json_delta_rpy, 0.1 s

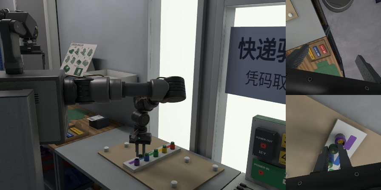R 209 -523 95, 0 0 -100, 35 94 0, 22. L 456 28 540, 0 0 -100, 0 100 0, 110. Base. Camera -973 -303 737, 95 -19 -25, -19 -98 0

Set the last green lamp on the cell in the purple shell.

{"right": {"position": {"x": 1.5, "y": 4.4, "z": 1.3}, "rotation": {"roll": -0.1, "pitch": -0.1, "yaw": 0.6}, "grip": 0.16}}
